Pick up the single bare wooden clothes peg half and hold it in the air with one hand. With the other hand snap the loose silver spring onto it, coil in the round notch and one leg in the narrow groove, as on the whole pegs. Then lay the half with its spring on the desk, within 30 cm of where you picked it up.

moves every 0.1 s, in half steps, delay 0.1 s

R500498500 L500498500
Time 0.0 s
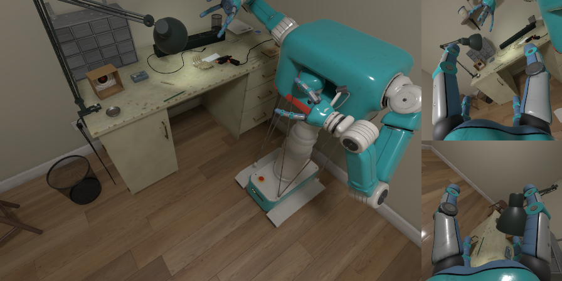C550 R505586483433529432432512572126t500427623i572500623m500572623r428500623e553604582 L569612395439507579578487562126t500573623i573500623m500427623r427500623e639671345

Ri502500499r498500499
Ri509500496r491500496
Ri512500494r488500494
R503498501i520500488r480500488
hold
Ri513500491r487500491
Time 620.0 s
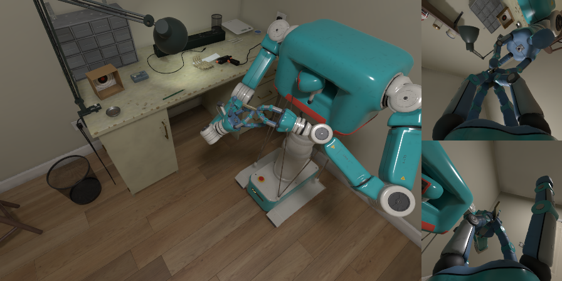C550 R540636405570429491490503401001t500493623i587500616m500508624r414500616e541671472 L546634402410494544499600510003t500507622i505500622m500491623r496500623e644660332

Lt501469472i463501460m502543446
Lt501469472i463501460m502543446
Lt501469472i463501460m502543446
Lt501469472i463501460m502543445
Lt501469472i463501460m502543445
Lt501469472m502543445
Lt501469472m502543445
Lt501469472m502543445
Lt501469472m502543445
Lt501469472m502543445
R502498499500496500500 Lt501469472m502543445
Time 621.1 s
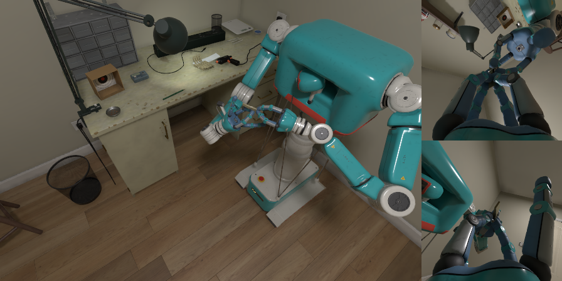C550 R539636405570429491490503401001t500493623i587500616m500508624r414500616e541671472 L546633402410494544499600510003t500507622i505500622m500491623r496500623e644660332

R501496497500490500500t500504498i501500499m500491495 Lt501469472m502543445
R501496497500486500500 Lt501469472m502543445
R501496497499484498500 Lt501469472m502543445
R503494497499484498500i499500500 Lt501469472m502543445
R505496496500488500500 Lt501469472m502543445
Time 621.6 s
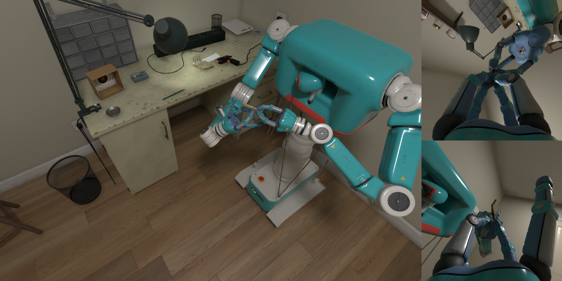C550 R540636405570428500502503400001t500493624i587500616m500507624r414500616e540667467 L546633402410494544498600510003t500507622i505500622m500491623r496500623e644660332

R506496498500492500500 Lt501474479i467501470m502540456r537500460
R508498497 Lt501477483i472501477m503537463r533500467
R508498497501504502500 Lt501477483m503537463
R504500500501512502500 Lt501474479i468500471m502540456r536500461
R501500504500516500500 Lt501477483i472501477m503537463r533500468
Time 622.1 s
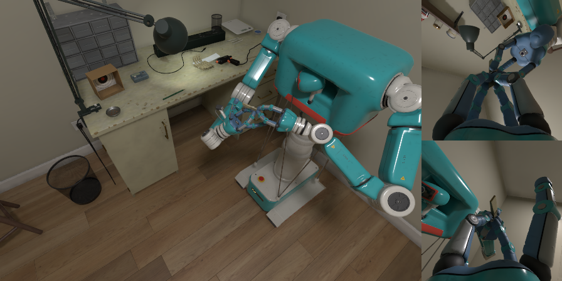C550 R541636404570429499502503400001t500492624i586500616m500506623r414500616e540667467 L546633402410494544498599510003t500508622i505500622m500491623r496500623e644660332

R503500503500512500500 Lt501476483m503537463
R503500501500508500500 Lt501477483m503537463
R501498502 Lt501475481i470500474m503539460r535500465
Lt501472477i466500468m502541453r537500458
Lt501473479i468500471m502540456r536500461
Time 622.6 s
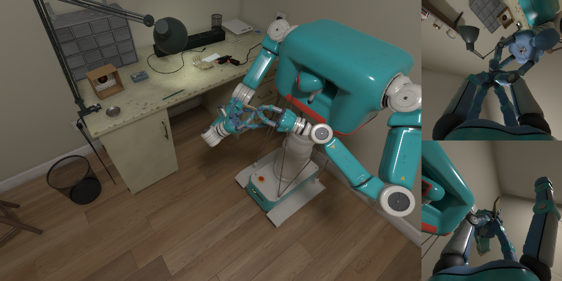C550 R541636404570428494495503400001t500492624i586500616m500506623r414500616e541669469 L546633402410494544498600510003t500508622i505500622m500491623r496500623e644660332

Lt501476483i472500477m503537463r533500468
Rm500493497 Lt501476482m503537462
Lt501476482m503537462
R503498501501506502500 Lt501476482m503537463
R501498504499514503500 Lt501476482m503537463
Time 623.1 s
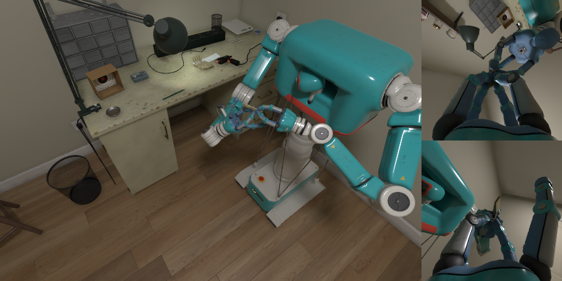C550 R541636404570429493493503400001t500492624i586500616m500506624r414500616e541670470 L546633402410494544498600510003t500508622i505500622m500491623r495500623e644660332

R500498506499520503500 Lt501475480i470500474m503539459r535500464
R498496505500522500500t500504498m500496498 Lt501475481i471500476m503538462r534500466
R498496505500520500500 Lt501476482i472500477m503537463r533500467
R500498504500516500500 Lt501476482m503537463
R499498503500510500500 Lt501476482m503537463
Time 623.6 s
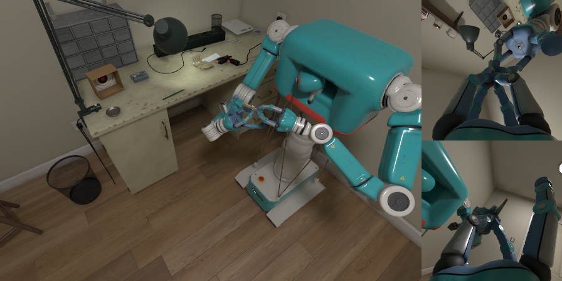C550 R540637405568429481475503403000t500495622i586500616m500503622r414500616e544675476 L546633402410494544498599510003t500508622i505500622m500491623r495500623e644660332

Lt501476482m503537463
R501496502 Lt501476482m503537463
Lt501476482m503537463
Lt501476482m503537463
Lt501476482m503537463
Lt501476482m503537463
Rt500501499i502500499m500498498r499500500 Lt501476482m503537463
Rt500497500i505500497m500503500r495500497 Lt501476482m503537463
Rt500493501i509500494m500508501r493500495 Lt501476482m503537463
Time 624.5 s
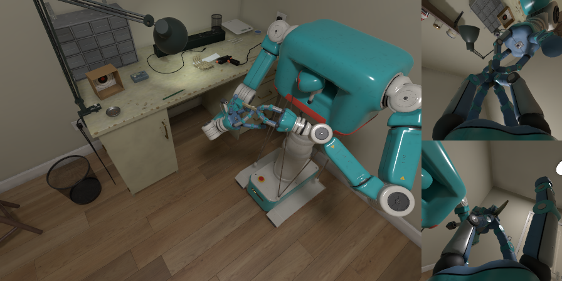C550 R540637405568429479474503404000t500495622i588500615m500503622r412500615e544675477 L546633402410494544498599510003t500508622i505500622m500491623r495500623e644660332

Rt500493501i509500494m500509501r492500493 Lt501476482m503537463
Lt501476482m503537463
Lt501476482m503537463
Rt500499500r498500499 Lt501476482m503537463
Lt501476482m503537463
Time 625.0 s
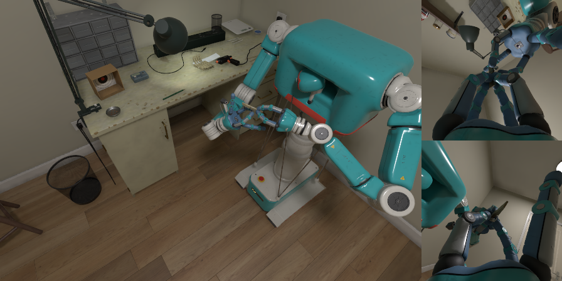C550 R540636405568429479474503404010t500488623i595500610m500512623r404500608e544675477 L546633402410494544498599510003t500508622i505500622m500491623r495500623e644660332

Lt501476482m503537463
Lt501476482m503537463
Lt501476482m503537463
Lt501476482m503537463
Lt501476482m503537463
Lt501476482m503537463
R502498499500496500500 Lt501476482m503537463
R500496500500490500500 Lt501476482m503537463
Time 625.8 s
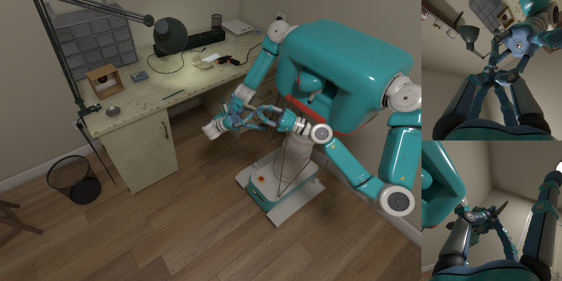C550 R540637405568429480474503403011t500488623i595500610m500512623r404500609e544675477 L546633402410494544498599510003t500508622i505500622m500491623r495500623e644660332

R500496500500484500500 Lt501476482m503537463
R500496500500482500500 Lt501476482m503537463
R500496500500488500500 Lt501476482m503537463
Lt501476482m503537463
Lt501476482m503537463
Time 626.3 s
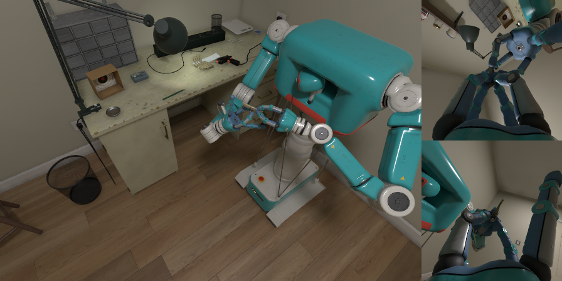C550 R539636405570429488486503401011t500488623i595500610m500512623r404500609e542672473 L546633402410494544498599510003t500508622i505500622m500491623r495500623e644660332

Lt501476482m503537463
Lt501476482m503537463
Lt501476482m503537463
Lt501476482m503537463
Lt501476482m503537463
Rt500501500 Lt501476482m503537463
Rt500505500m500496500 Lt501476482m503537463
R501496502498498501500 Lt501476482m503537463
R499496503t500505500m500495500 Lt501476482m503537463
Rt500505500m500495500 Lt501476482m503537463
Rt500501499m500498499 Lt501476482m503537463
Rt500504497i500500499m500493496r501500501 Lt501476482m503537463
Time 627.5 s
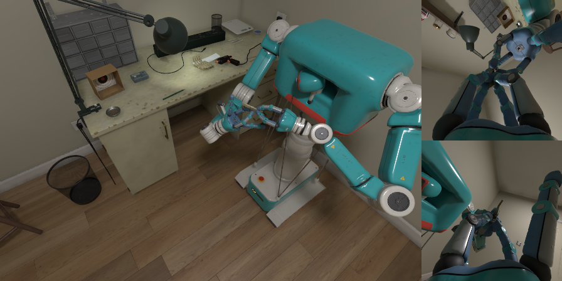C550 R539636405570429489487502401003t500493624i595500610m500509624r404500609e541671472 L546633402410494544498599510003t500508622i505500622m500491623r495500623e644660332

Rt500505496i497500502m500491494r504500503 Lt501476482m503537463
Rt500506497i495500504m500491495r506500505 Lt501476482m503537463
Ri496500503r506500505 Lt501476482m503537463
Ri498500502r505500504 Lt501476482m503537463
Ri499500501r505500504 Lt501476482m503537463
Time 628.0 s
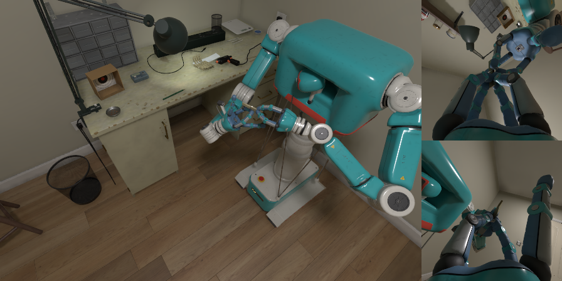C550 R539636405570429489487502401001t500493623i587500616m500508623r409500613e541671472 L546633402410494544498599510003t500508622i505500622m500491623r495500623e644660332

Lt501476482m503537463r533500468
Lt501476482m503537463
R503496501506492498500 Lt501476482m503537463
R503496501512480491500 Lt501476482m503537463
R503498501517474487500 Lt501476482m503537463
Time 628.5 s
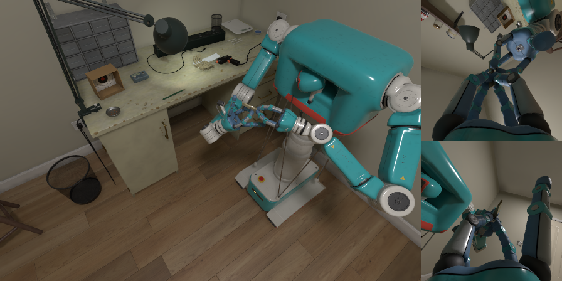C550 R539636405569429490491506401001t500493623i587500616m500508623r413500617e541671472 L546633402410494544498599510003t500508622i505500622m500491623r495500623e644660332

R504498500517472489500e512500491 Lt501476482m503537463
R503498501512478493500 Lt501476482m503537463
R502496499508486497500 Lt501476482m503537463
R504496499502492499500 Lt501476482m503537463
R504496499501496502500 Lt501476482m503537463
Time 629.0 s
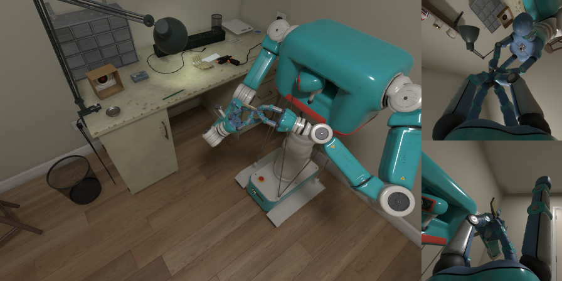C550 R539636405565424494511517402001t500493623i587500616m500508623r414500617e543671470 L546633402410494544498599510003t500508622i505500622m500491623r495500623e644660332

R504496499500500504500 Lt502476482m503537463
R503498501498506505500 Lt502475482m503537463
R501498502496516506500 Lt502475482m503537463
R501496504495524508500 Lt502475482m503537463
R501496504496528508500 Lt502475481i472501478m503537463
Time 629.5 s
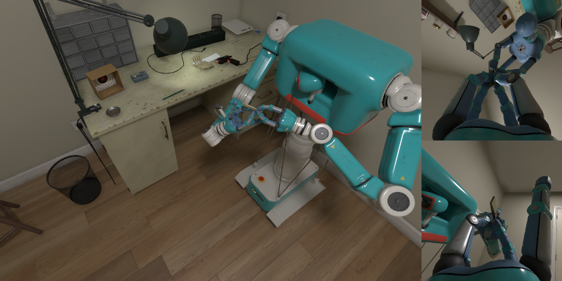C550 R540636405568427491504515401001t500493623i587500616m500508623r414500617e542671472 L546633402410494544498599510003t500508623i505500622m500491623r495500623e644660332

R501498504498528505500 Lt502475481m503537463
R501498504499522503500 Lt502475481m503537463
Lt502475481m503537463
Lt502475481m503537463
Lt502475481m503537463
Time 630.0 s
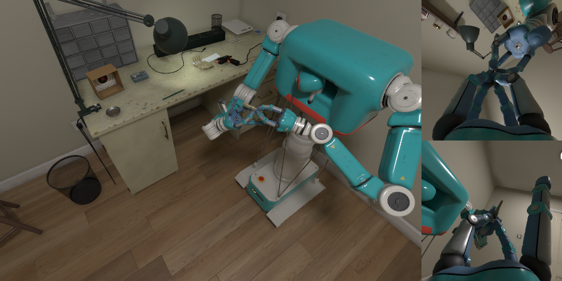C550 R540636405568429480486514402001t500493623i587500616m500508623r414500617e544675476 L546633402410494544498599510003t500508623i505500622m500491623r495500623e644660332

Lt502475481m503537463
Lt502475481m503537463
Lt502475481m503537463
R501496502498504501500t500512493m500484491r499500499 Lt502475481m503537463
R501496502498510501500t500519487m500475482 Lt502475481i472501477m503537463
R503498501496518501500t500521484i499500501m500471477r500500499 Lt502475481m503537463
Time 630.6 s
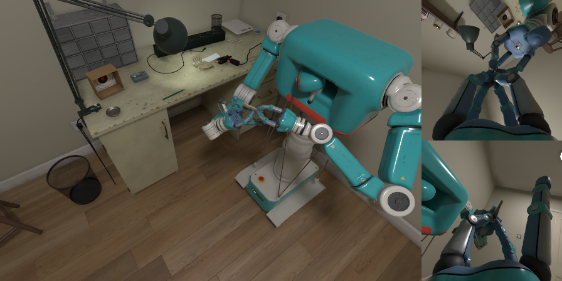C550 R540636405568429480485513402001t500494623i587500616m500508623r414500617e544675476 L546633402410494544498599510003t500508623i505500622m500491623r495500623e644660332

R503500501496526501500t500520485r500500499 Lt502475481m503537463
R503500503497536503500t500518486i498500501r499500499 Lt502473478i468501472m503540457r536500462
R504500505497546503500t500517487i498500501 Lt502470474i465500466m502541451r538500456
R507500506494554502500t500517488r498500498 Lt502468470i463500460m502542445r540500450
R507500506494558500500t500516489i497500502 Lt502468470m502543445
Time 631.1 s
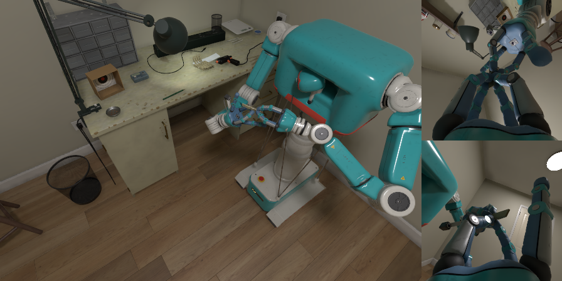C550 R540636405559430461453509412000t500498620i585500617m500507622r418500620e554683485 L546634402410495544499600510003t500508622i505500622m500491623r496500623e644660332

R508502504494560500500i496500502e573532535 Lt502469471m502543445
R508502504494564500500 Lt502469471i463500461m502543445
R508502504492562501500t500516488m500472477 Lt502469472m502543445
R507502502492558501500i497500502 Lt502469472m502543445
R504502500492550503500i496500502m500471476e572504503 Lt502469472i464500464m502543445
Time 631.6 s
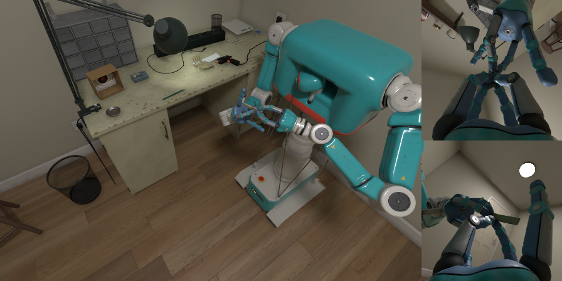C550 R541636406531426441413504450000t500498620i581500620m500508623r420500620e576689490 L546633402410494544498600510003t500507622i505500622m500491623r495500623e644659332

R504502500494538502500e544502509 Lt501469472i464500463m502543445r541500449
R502502499498522501500i499500500 Lt501469472m502543445
R502500499500512500500i499500500 Lt501469472m502543445r542500447
Lt501469472m502543445
Ri498500501m500469474 Lt501469472m502543445r542500446
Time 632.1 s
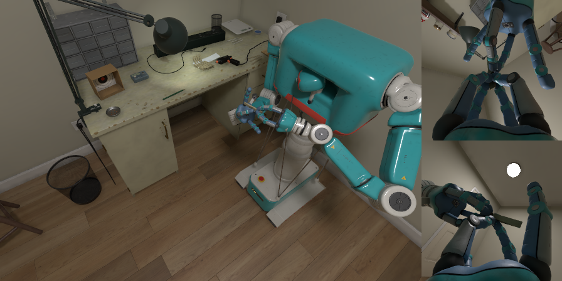C550 R542636406518424438404501471000t500499620i577500621m500509624r420500620e582689491 L546633402411494544498600510003t500507622i505500622m500491623r494500624e644659332

Lt501469472m502543445
R499500498t500519484m500463466e498502505 Lt501469473m502543445
R499500496500506500500t500520483m500462464e496502508 Lt501469473i464500464m502543445
R499498496500510500500m500462463e499502509 Lt501469472m502543444r542500445
R499498498502510499500t500520483e502502510 Lt501469472m502543445
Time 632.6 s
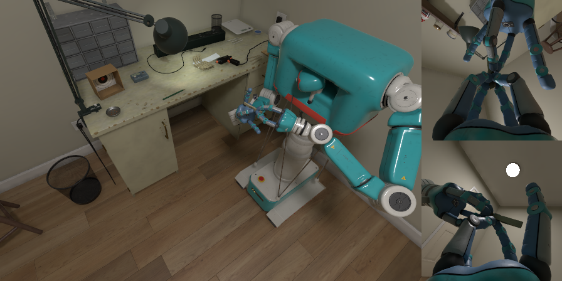C550 R542636406517424437404501473000t500499619i575500622m500509624r420500620e581690492 L546633402411494544498600510003t500507622i505500622m500491623r494500624e644659332

R499498498502508499500 Lt501469472m502543445
Lt501469473m501543445
Lt501470473m501543445
Lt501470472m501543444r542500444
Lt501470473m501543445
R499500498499510498500 Lt501470473m501543445
R499500496499516498500e520500501 Lt501470473m501543445
